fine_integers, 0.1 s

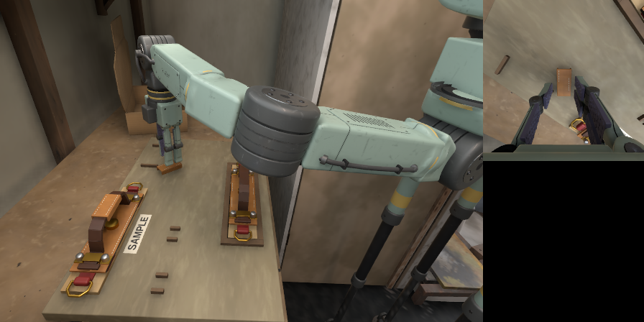R 738 -277 71, 0 0 -100, -51 86 0, 39. Base. Camera 684 340 436, -19 -82 -53, -98 19 6
73820,-27744,7113,8342,-30270,15,3921,0,0,0

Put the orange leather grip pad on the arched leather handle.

73725,-27714,6913,8336,-30272,15,3921,2,1,1
